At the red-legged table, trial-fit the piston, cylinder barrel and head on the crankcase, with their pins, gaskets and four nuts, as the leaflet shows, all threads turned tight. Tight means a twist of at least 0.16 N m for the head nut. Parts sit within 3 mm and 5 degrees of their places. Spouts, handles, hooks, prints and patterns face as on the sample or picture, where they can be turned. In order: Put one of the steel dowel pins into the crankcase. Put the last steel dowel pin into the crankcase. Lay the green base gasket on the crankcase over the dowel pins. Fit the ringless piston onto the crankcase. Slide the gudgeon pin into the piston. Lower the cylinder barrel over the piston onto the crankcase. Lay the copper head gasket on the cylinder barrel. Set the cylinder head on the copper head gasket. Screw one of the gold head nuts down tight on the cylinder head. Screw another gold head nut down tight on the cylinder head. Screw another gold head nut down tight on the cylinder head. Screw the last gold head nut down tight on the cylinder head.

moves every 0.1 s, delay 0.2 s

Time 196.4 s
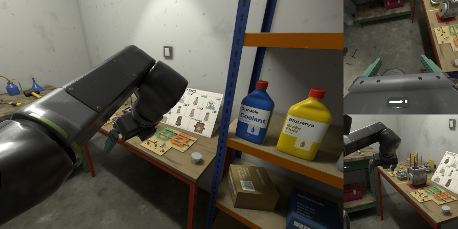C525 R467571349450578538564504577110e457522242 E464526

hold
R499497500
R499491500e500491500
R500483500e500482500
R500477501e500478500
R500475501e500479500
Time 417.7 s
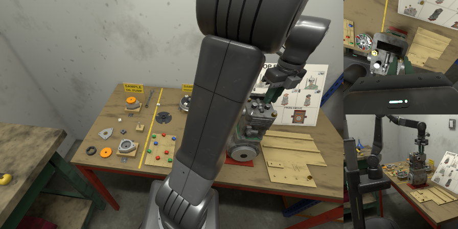C545 R588601360500600500593500536017e523511303 E509546

R499500500500445500500
R499500500500445500500
R499500500500457500483
R499499499500479500500
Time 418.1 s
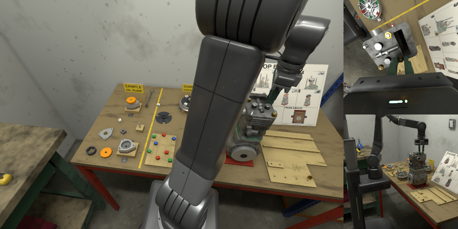C545 R588601360500600500536500593017e523511303 E509546

hold
hold
hold
R499500499500500500500
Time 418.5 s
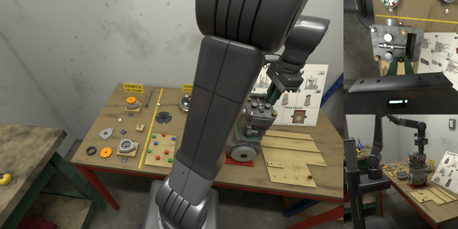C545 R588601360500600500497500600017e522511302 E509546

R499500499500513500500
R499500499500536500500
R499500499500551500500
R499500499500556500500
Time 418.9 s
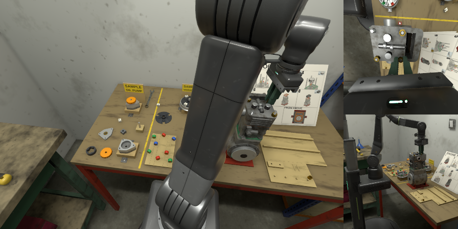C545 R588601360500600500505500600012e522511302 E509546

R499500499500544500500
R499500499500522500500
R499500499500507500500
hold
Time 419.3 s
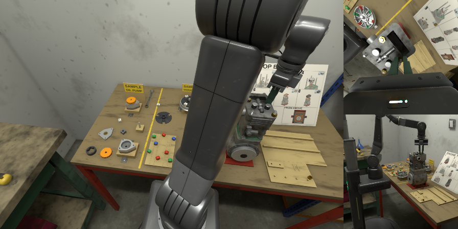C545 R588601360500600500570500572012e522511302 E509546

hold
R499500499500502500510
R499500499500501500506
hold
hold
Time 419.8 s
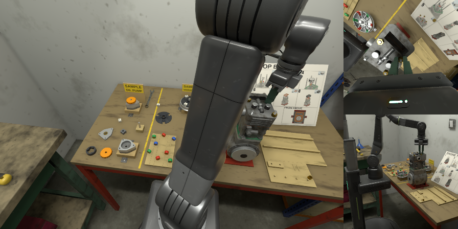C545 R588601360500600500573500568012e522511302 E509546

R500499500
hold
hold
hold
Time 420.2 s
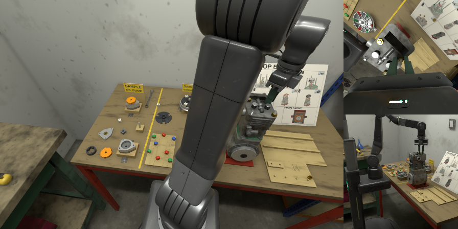C545 R588601360500600500574500567018e522511302 E509546

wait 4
R499500500
hold
hold
hold
R500490499
R503481497500499500500
R516484488500494500500
R531493478500488500500
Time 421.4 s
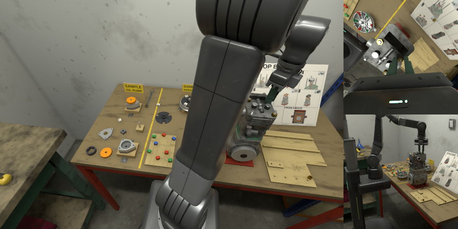C545 R588600360500600500574500567018e522511302 E509546

R539506474500484500500
R538518474500482500500
R533529477500482500500
R527537480500483499500
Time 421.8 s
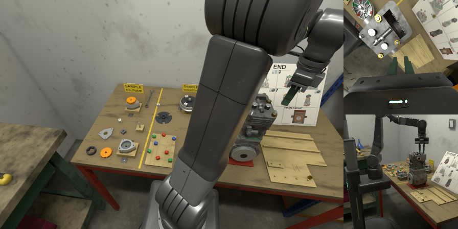C545 R600597352500600500562500578018e527512302 E509546

R525541482500483499500
R524541482500483499500
R525541482500484499500
R524541482500484500500
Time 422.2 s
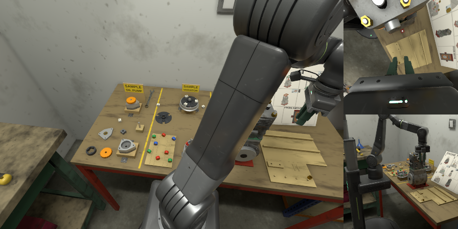C545 R612609344500600500543500590018e537515306 E509546

R524541483500484500500
R525540483500483499500
R525540482499483499500
R524540482499484499500
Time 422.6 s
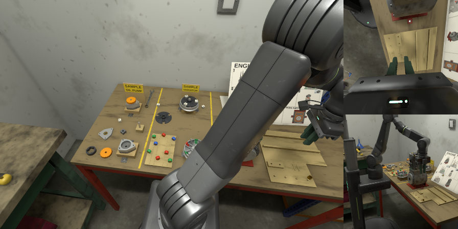C545 R624630336499600501516500599018e551521310 E509546

R524541482500484499500
R525540482501484499500
R523537484500485500500
R520533486500486500500
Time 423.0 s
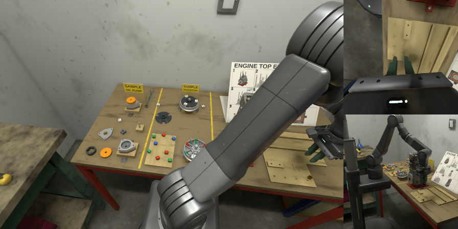C545 R635648328500600500491500600018e566530313 E509546

R514524490500490499500
R509514493500494499500
R503505496
R500501499500499500500
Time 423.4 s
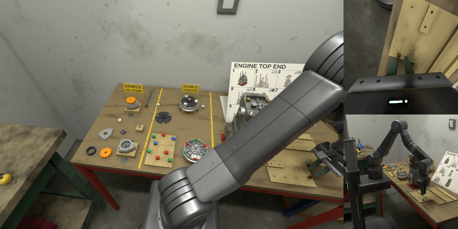C545 R644663322499600500471500596018e578540313 E509546

hold
hold
R499506500
R499513500
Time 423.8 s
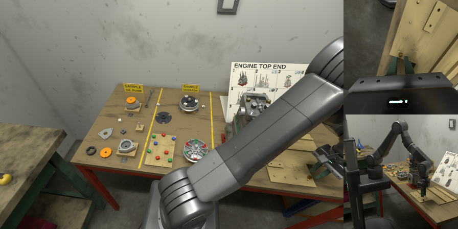C545 R645665321499600500468500595018e580541313 E509546

R499515500
R499514500
R499512499
R499508499
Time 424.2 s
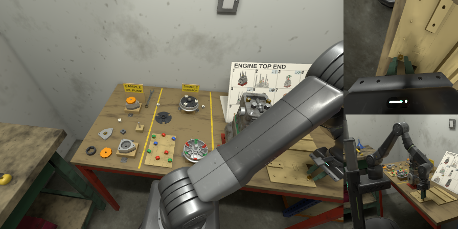C545 R645670321499600500469500595018e582543314 E509546

R499504500
R499501500
hold
hold
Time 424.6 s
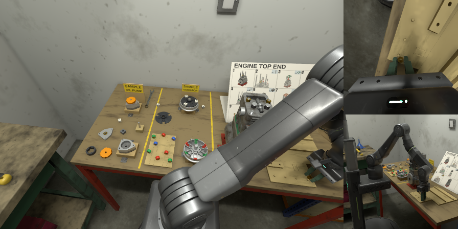C545 R645673321499600500469500595018e584546314 E509546

R499499500500500500482
hold
hold
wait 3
R499494499
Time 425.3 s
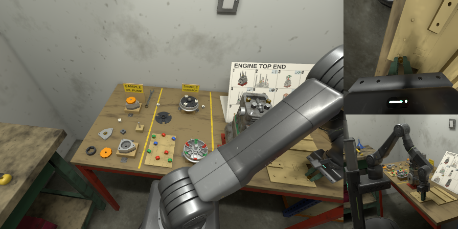C545 R645673321499600500469500595013e584546314 E509546

R498485499500498499500
R493476500500491499500
R484471502500481500500
R479470503500473501500
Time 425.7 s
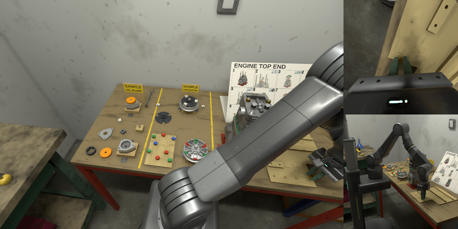C545 R645671321500600500467500595012e582544314 E509546

R477471503500469500500
R476471503500468500500
R476471503500468500500
R476472503500469501500
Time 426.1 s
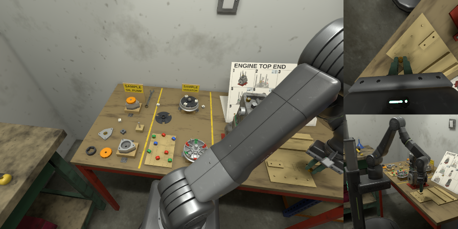C545 R638658322500600500436500576012e572534312 E509546

R476472503500469501500
R476471503500468500500
R476471503500468500500
R476472503500468500500
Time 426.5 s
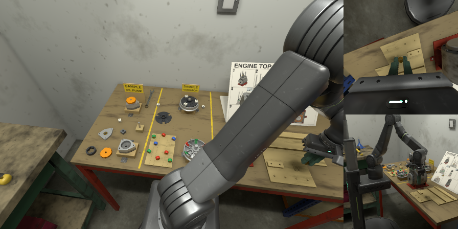C545 R626644324500600500405500532012e560525309 E509546

R477472504500468500500
R477472503500468500500
R476472503500468500500
R476471503500468500500
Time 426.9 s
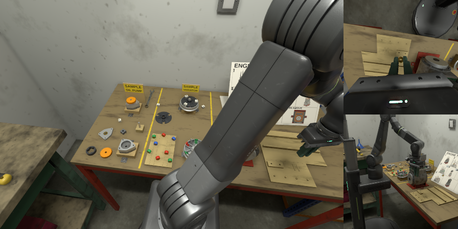C545 R616632325500600500401500484012e547518306 E509546

R476471503500468500500
R476472503499468501500
R476472503499469501500
R476472504500469500500
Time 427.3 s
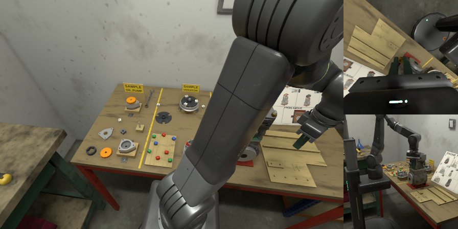C545 R606620327500600500420500440012e534513300 E509546

R476471503501468500500
R476471503500468500500
R477472504500468500500
R476474505500468500500
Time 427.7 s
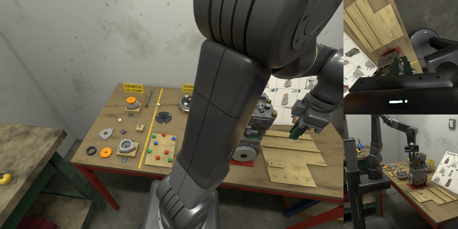C545 R596607328500600500457500410012e521510294 E509546

R476477507500468501500
R475481511500468501500
R475486515500469500500
R475491518500469500500
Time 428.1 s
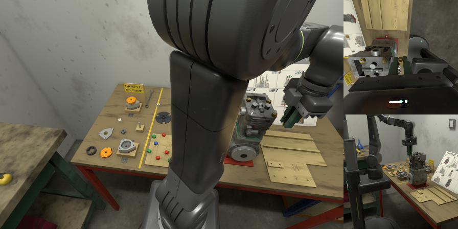C545 R587598331500600500498500400012e511509287 E509546

R474495521500468500500
R474499523500469501500
R475501523501470501500
R481504519501477500500
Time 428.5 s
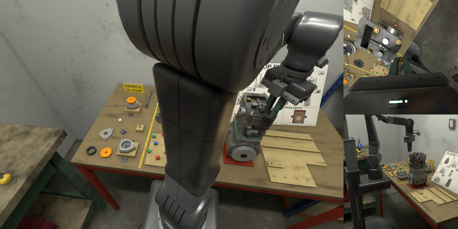C545 R575593340501600499550499414012e507509283 E509546

R489508510500488500500
R496508503500496501500
hold
R500500500
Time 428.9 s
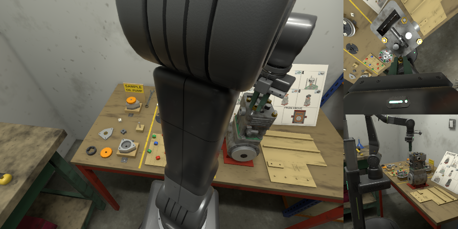C545 R568596346500600500572499431012e507509282 E509546

hold
hold
R499503500
R499505500
R499505500
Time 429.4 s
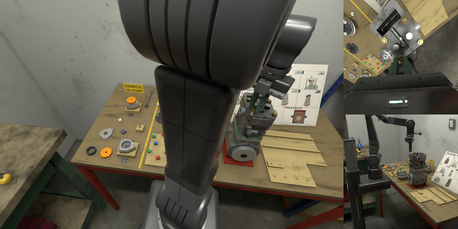C545 R568596346500600500572500431012e507509283 E509546

R500504500
R500507500
R499509500
R499506500
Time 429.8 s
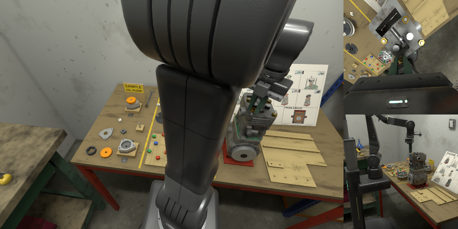C545 R568598346500600500572500431012e508509283 E509546

R499502500
R499502500500500500500
hold
R499502500500503500500
R499502500500523500500
R499502500500545500500
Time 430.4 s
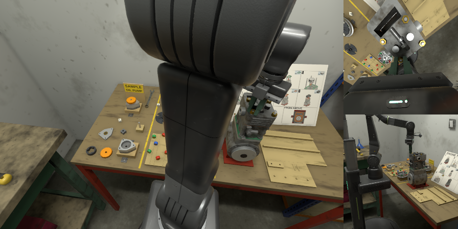C545 R568600346500600500572500431012e508509284 E509546

R499502500500555500500
R499502500500556500500
R499502500500557500500
R499502500501557500500
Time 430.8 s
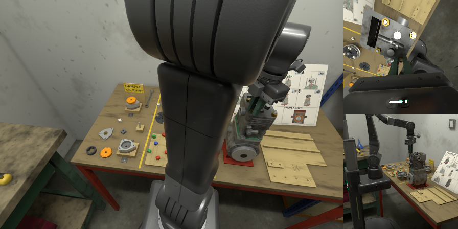C545 R568600346500600500526500403012e508509284 E509546

R499502500501557500500
R499502500500557500500
R499502500500557500500
R499502500500557500500
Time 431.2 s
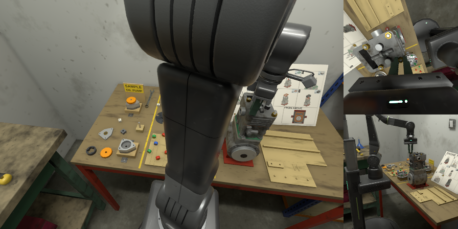C545 R568600346500600500445500417012e508509284 E509546

R499502500500557500500
R499502500501557500500
R499502500501557500500
R499502500500557500500
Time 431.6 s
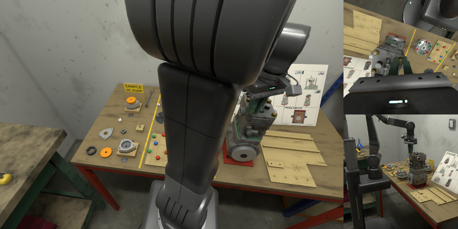C545 R568600346501600500401500486012e508509284 E509546

R499502500500557500500
R499502500501557500500
R499502500501557500500
R499501500501557500500
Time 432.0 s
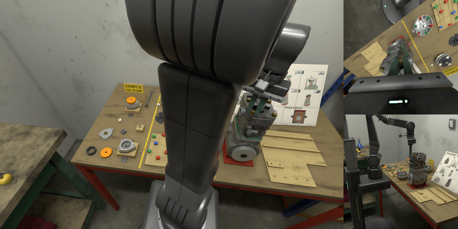C545 R569600346501600500424501565012e508509284 E509546

R499501500500557500500
R499501500501557500500
R499501500501556500500
R499501500501556500500
